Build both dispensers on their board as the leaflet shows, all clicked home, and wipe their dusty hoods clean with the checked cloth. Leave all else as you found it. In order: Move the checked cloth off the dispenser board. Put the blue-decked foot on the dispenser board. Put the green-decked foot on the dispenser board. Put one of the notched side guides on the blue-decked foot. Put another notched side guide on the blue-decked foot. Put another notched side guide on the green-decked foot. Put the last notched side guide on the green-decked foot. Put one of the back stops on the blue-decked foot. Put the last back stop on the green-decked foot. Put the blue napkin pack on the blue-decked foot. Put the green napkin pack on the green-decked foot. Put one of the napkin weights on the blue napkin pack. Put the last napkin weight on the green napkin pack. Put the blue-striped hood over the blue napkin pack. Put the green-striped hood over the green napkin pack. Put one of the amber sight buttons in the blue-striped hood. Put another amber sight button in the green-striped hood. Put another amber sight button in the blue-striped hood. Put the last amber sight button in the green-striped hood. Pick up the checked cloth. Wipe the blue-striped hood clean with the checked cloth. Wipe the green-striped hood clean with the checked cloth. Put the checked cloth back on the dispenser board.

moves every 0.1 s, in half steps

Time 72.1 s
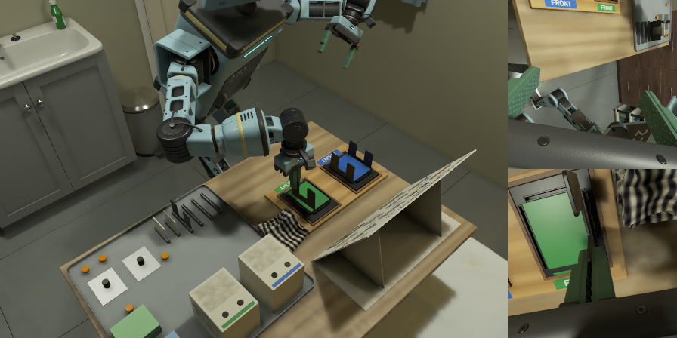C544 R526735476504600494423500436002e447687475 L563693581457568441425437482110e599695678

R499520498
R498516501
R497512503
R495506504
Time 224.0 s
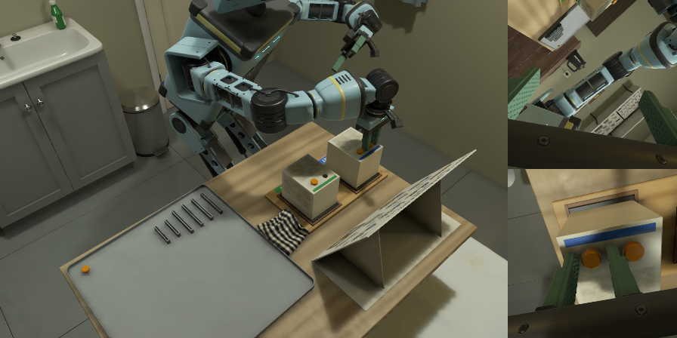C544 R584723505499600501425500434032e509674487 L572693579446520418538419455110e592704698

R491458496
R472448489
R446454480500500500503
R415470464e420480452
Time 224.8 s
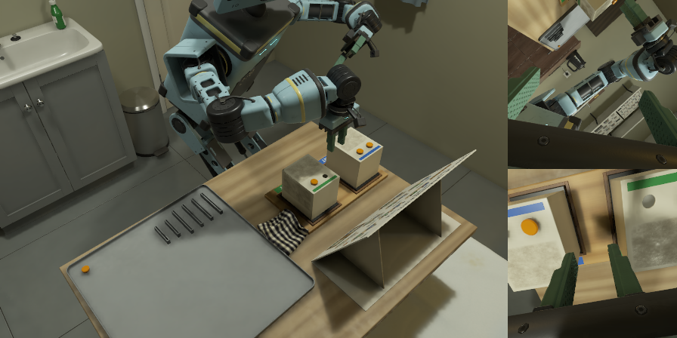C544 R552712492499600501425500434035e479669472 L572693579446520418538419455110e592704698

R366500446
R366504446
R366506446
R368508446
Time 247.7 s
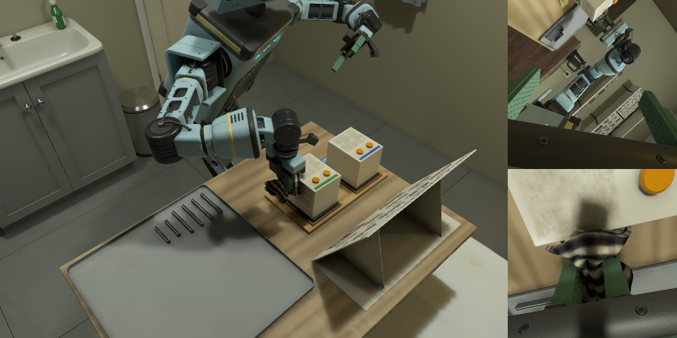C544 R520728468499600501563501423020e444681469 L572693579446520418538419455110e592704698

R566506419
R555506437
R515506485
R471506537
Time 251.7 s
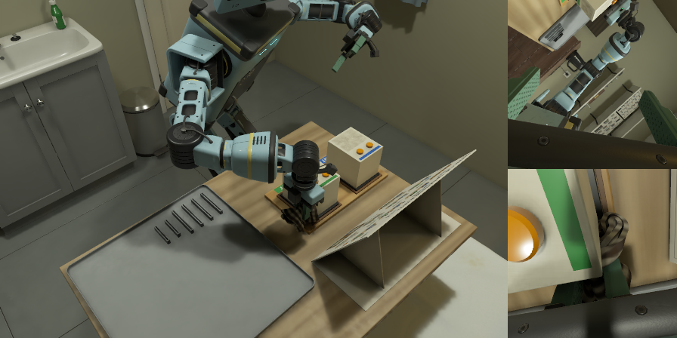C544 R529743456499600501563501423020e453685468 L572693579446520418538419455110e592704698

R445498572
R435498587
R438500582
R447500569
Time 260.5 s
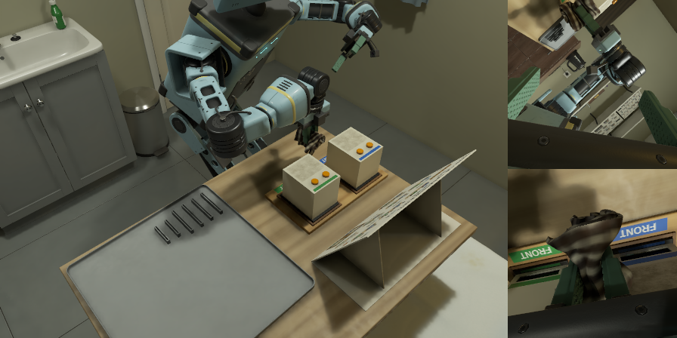C544 R542728521499600500577501564020e481680471 L572694579446520418538419455110e592704698

R549500511
R537500490
R524500483
R513498486
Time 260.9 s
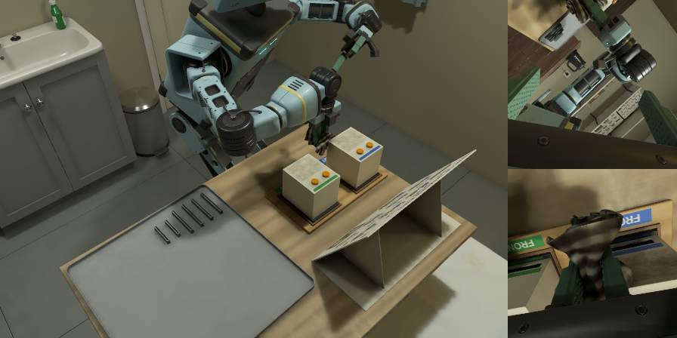C544 R549728519499600500577500563020e487680473 L572693579446520418538419455110e592704698

hold
hold
hold
R523500516
R548500536
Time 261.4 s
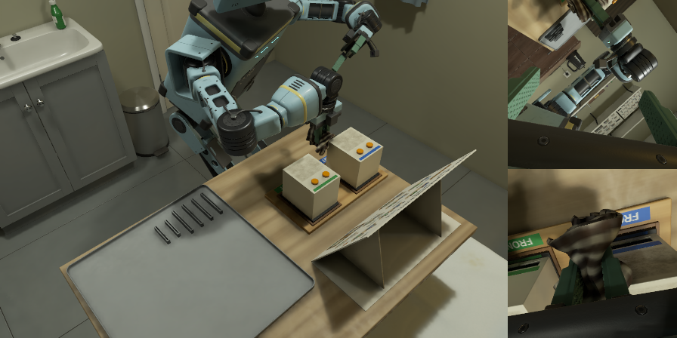C544 R550728520500600500577500563020e489680474 L572693579446520418538419455110e592704698

R564500550
R570500555e577492543
R567500552
R553500541
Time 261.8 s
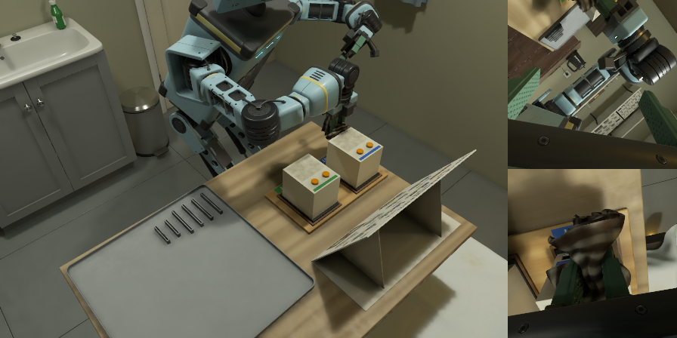C544 R564728531499600500577501563020e505679483 L572693579446520418538419455110e592704698

R510504507
R467506472
R440506449
R429508441
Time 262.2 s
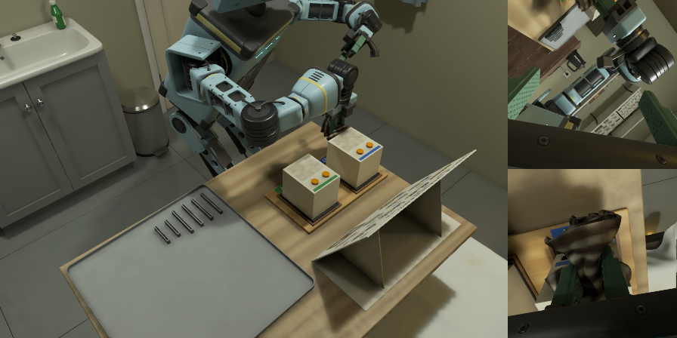C544 R561729528500600500577500564020e500680480 L572693579446520418538419455110e592704698

R432508444
R446508455
R487508489
R529508523e538496518
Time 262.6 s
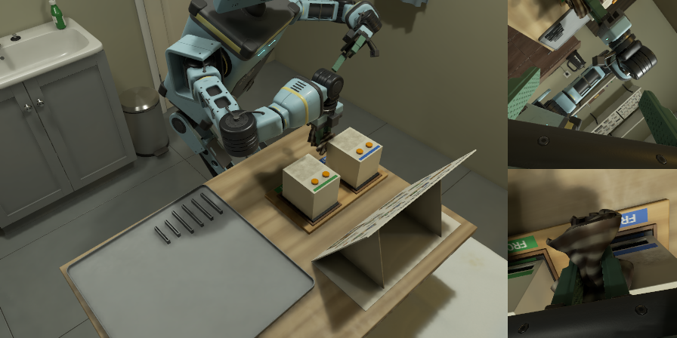C544 R551730521500600500577500563020e490682474 L572693579446520418538419455110e592704698

R559508546
R570508555
R565508552
R551508540
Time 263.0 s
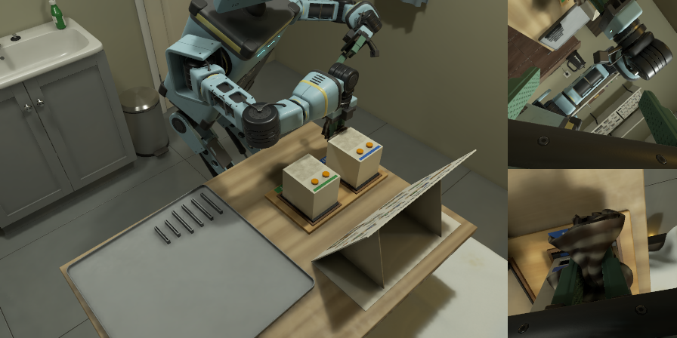C544 R564732531499600500577501563020e505682483 L572693579446520418538419455110e592704698

R510508507
R468508474
R440506449
R429506441
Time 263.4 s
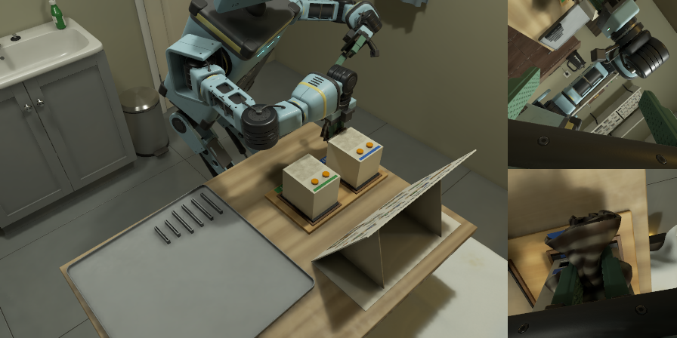C544 R561734528500600500577500564020e500683480 L572693579446520418538419455110e592704698

R432506444
R446508457e437498470
R488508489
R532506524
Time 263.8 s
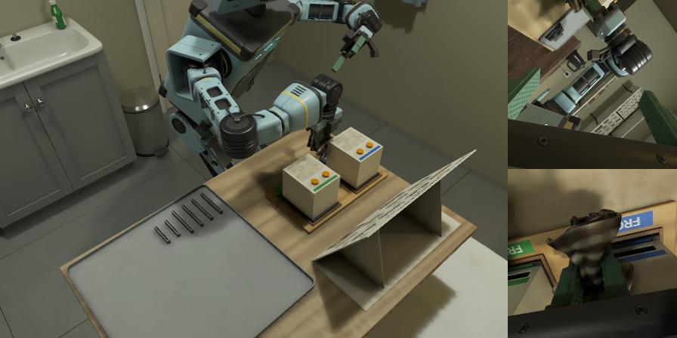C544 R551735520500600500577500563020e489683474 L572694579446520418538419455110e592704698

R559506548
R570508555
R565508552
R551506542
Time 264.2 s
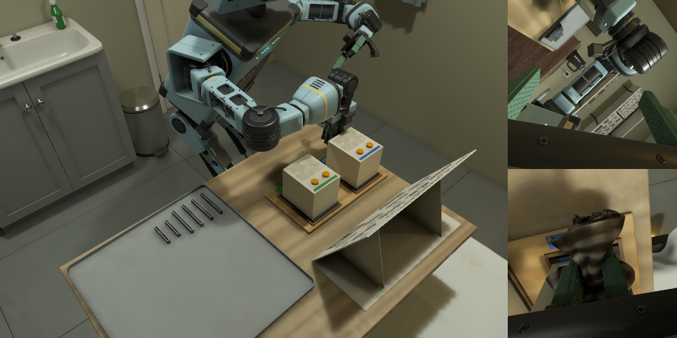C544 R564737531499600500577501563020e505684483 L572693579446520418538419455110e592704698

R510506507
R467506472
R440508449
R430508443e423496455
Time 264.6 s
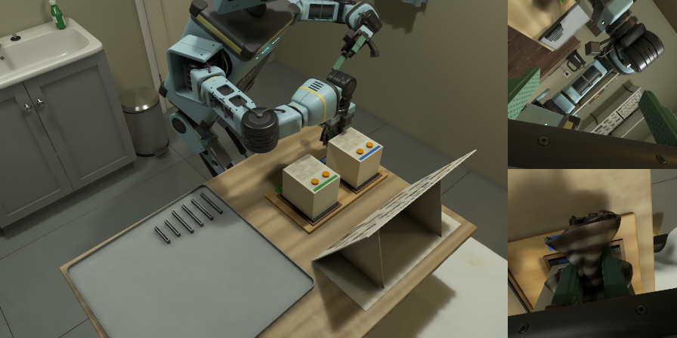C544 R560738528500600500577500564020e500685480 L572693579446520418538419455110e592704698

R433506446
R446506457
R488506489
R532502524
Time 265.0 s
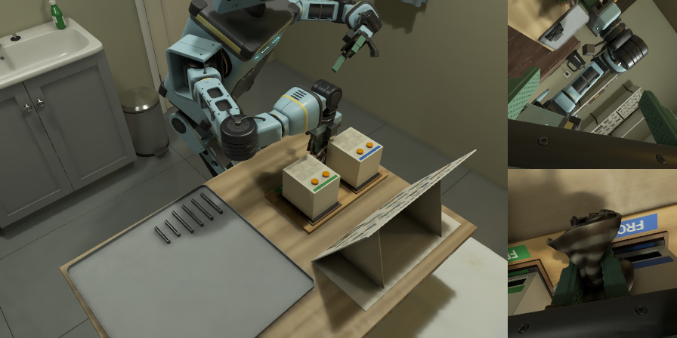C544 R551739520500600500577500563020e489685474 L572693579446520418538419455110e592704698

R559500548
R570500555
R565500552
R554500545
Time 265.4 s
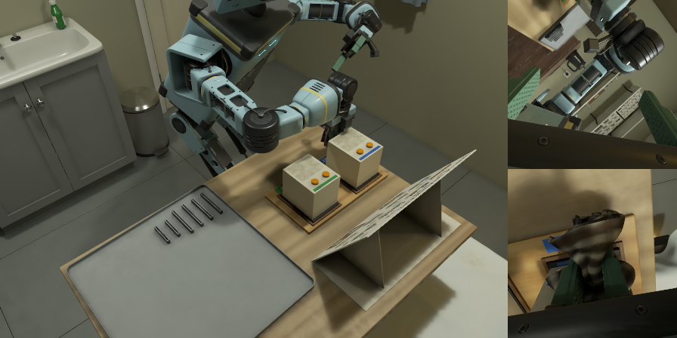C544 R564740531499600500577501563020e504686483 L572693579446520418538419455110e592704698

R532500526
hold
hold
R499500498
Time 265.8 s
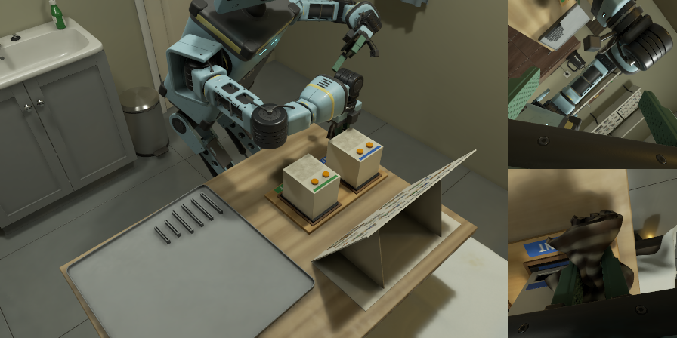C544 R568740535500600500577500563020e509686486 L572693579446520418538419455110e592704698

hold
hold
R490500515500502500500
R482502532499508498500
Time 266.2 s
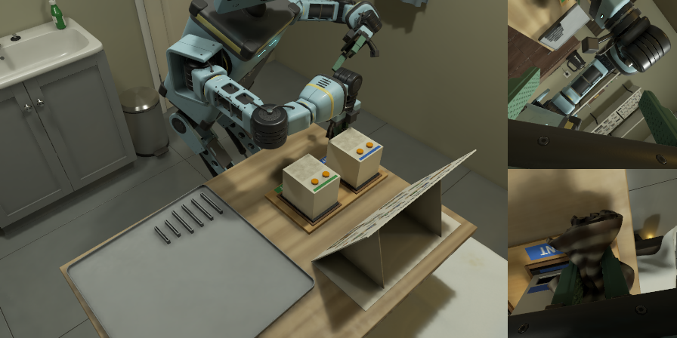C544 R567740537500600500578500562020e509686486 L572693579446520418538419455110e592704698

R490500538500524500500
R506498536501544502500e524494520
R523498531501562502500
R538498525500576500500
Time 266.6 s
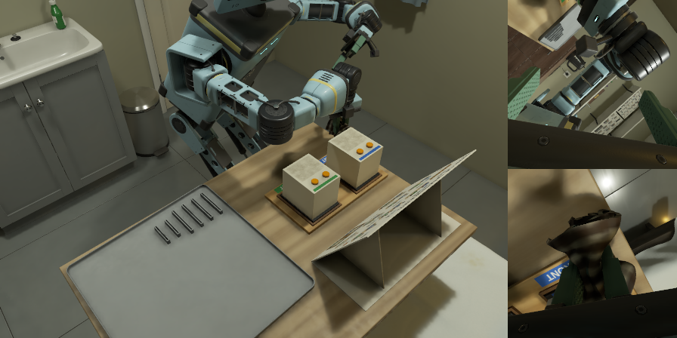C544 R568739543499600500593501537020e513685490 L572693579446520418538419455110e592704698

R544500517500582500500
R544502508500582500500
R542506494499584498500
R543510482499584498500
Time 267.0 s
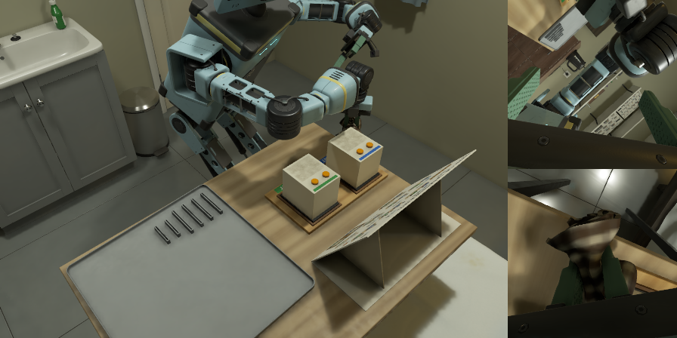C544 R579740544499600500595501470020e519686496 L572693579446520418538419455110e592704698

R540512472501580498500
R533514470501576498500
R515510465500562500500
R498508463500544500500
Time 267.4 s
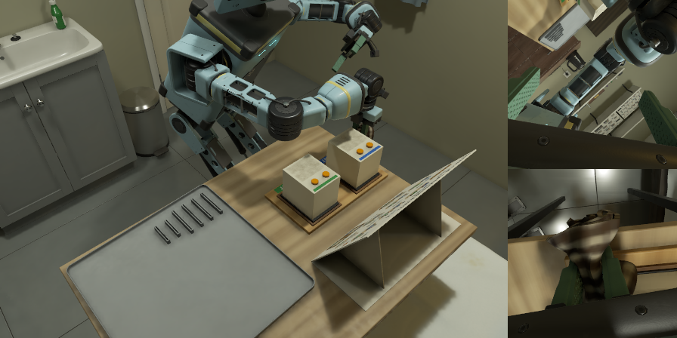C544 R584743538499600501570501428019e520688496 L572693579446520418538419455110e592704698

R484504467500526500500
R476502474500512500500
R484500486
hold
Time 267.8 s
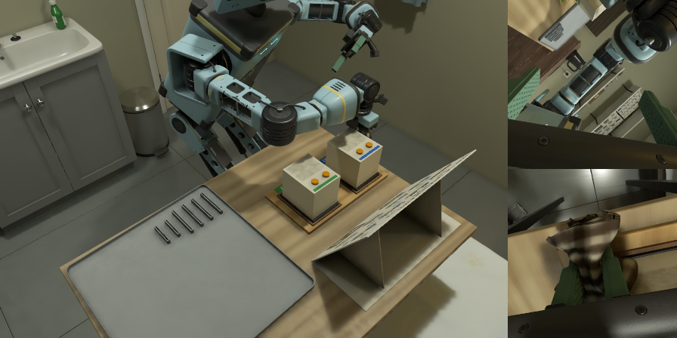C544 R581743533500600501564501423019e515689492 L572693579446520418538419455110e592704698

hold
R499500498
hold
hold
R521498471
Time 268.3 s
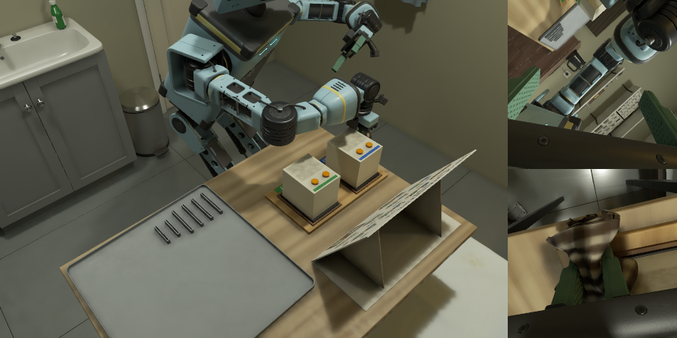C544 R581743533500600501564501423019e515689492 L572693579446520418538419455110e592704698

R544498442
R561500422
R567500414
R564500417
